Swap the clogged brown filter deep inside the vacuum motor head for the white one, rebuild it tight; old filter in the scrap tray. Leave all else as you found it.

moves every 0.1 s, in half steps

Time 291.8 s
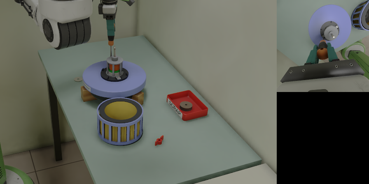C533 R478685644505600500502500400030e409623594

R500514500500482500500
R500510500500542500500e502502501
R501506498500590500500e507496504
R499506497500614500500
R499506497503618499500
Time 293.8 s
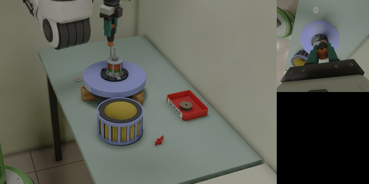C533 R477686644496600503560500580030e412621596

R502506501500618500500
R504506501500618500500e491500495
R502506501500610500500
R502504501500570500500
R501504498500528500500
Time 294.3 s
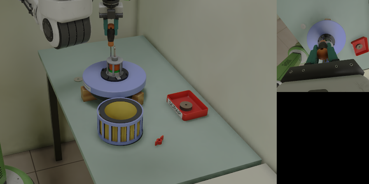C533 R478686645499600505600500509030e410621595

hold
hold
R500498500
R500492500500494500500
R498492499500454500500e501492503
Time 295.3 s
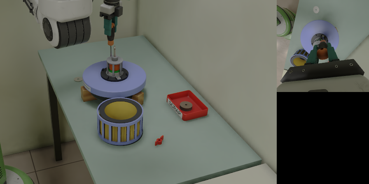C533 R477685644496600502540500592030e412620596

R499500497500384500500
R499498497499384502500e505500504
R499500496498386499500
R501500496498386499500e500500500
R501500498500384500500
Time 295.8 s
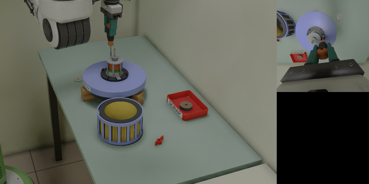C533 R477685643496600497439500579030e413621596

R503498499499384502500
R503500499500384500500e498504499
R503500499500384500500
R501498498500386500500
R502498501500386500500e491500495
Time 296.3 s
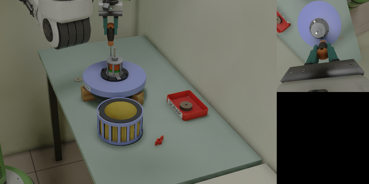C533 R478685643501600495401500484030e412622596

R504498501500384500500
R504500501500384500500
R502500501500384500500e491500495
R501500503500384500500
R501500503500386500500e493498496
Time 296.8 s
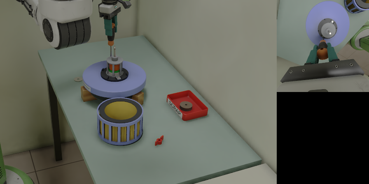C533 R478685643505600498467500406030e410622595

R501500503500394500500
R499506502500432500500e498496499
R500514500500474500500
R500508500
hold
R500506500
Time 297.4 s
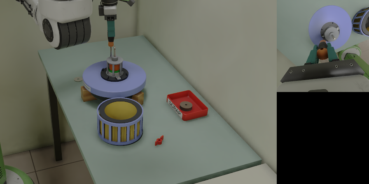C533 R478686644505600500508500400030e410622595

hold
R500506500501508498500
R499506497501546498500
R499506497500588500500
R501506498500608500500e509506505
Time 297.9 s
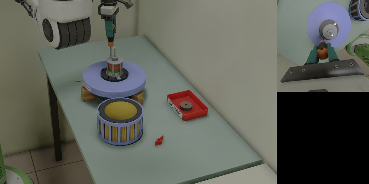C533 R478686643505600498466500406030e410623595

R499506497500612500500
R499506497501614498500e507498504
R497506497501614498500
R498506499500612500500
R498506499500612500500e509500505
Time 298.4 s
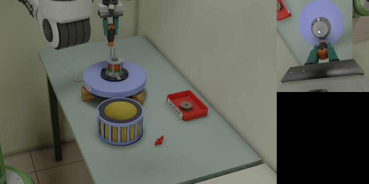C533 R478686643501600495402500480030e412623596

R498506499500614500500
R498506499501614498500e507496504
R497506501500612500500
R497506501500612500500
R499506502501614498500e500500500
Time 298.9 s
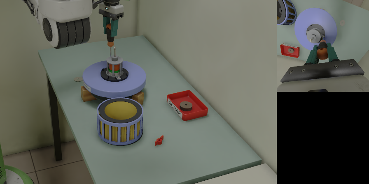C533 R477686643496600496432500573030e413622597

R499506502501614498500
R499506502501612498500e498498499
R499506502501612498500
R501506503501614498500e496496499
R502506501500614500500
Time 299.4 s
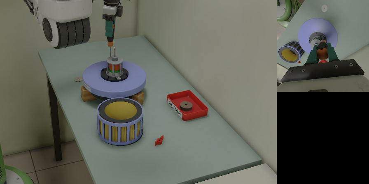C533 R477686644495600501527500596030e413620596

R502506501500612500500
R502506501501612498500e489502495
R502506501501614498500
R504506501500614500500
R504506501500614500500e494504498
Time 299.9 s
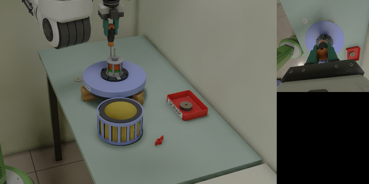C533 R478686644498600505596500526030e411620595

R503506499500606500500
R501506498501568498500
hold
hold
hold
R502498501
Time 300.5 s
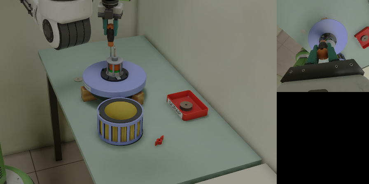C533 R478686644501600505599500487030e409621595

R502492501500494500500
R500492500500456500500
R498496499500414500500e505494504
R496498499500394500500
R496498499500390500500e507494504
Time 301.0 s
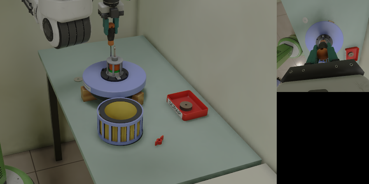C533 R477685644498600505588500548030e411620595

R498500499500390500500
R499500497497390501500e508496507
R499500496498390499500
R499498497500390500500e505498504
R499500497500390500500
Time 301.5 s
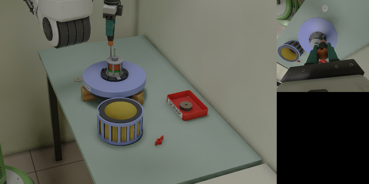C533 R477685644495600500505500600030e412620596

R501500498499390502500e503502503
R501500498499390502500
R501498498500390500500e501500503
R501498496500390500500
R501500496500390500500e496500499
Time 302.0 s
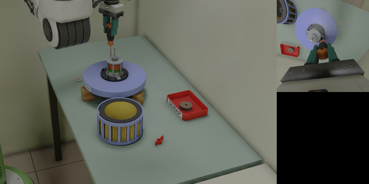C533 R477685643497600496417500556030e413620596

R503500499500388500500
R502500501500388500500
R504500501500390500500e493504496
R502500501500390500500
R502498501500390500500e491498495
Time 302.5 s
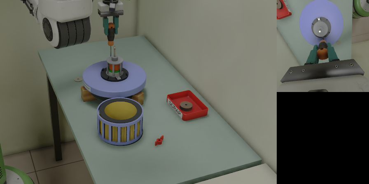C533 R478685643502600495409500458030e412621596

R502500501500390500500
R504498501500390500500e491496495
R502500501501390498500
R499498502500390500500e491494495
R501500503500396500500
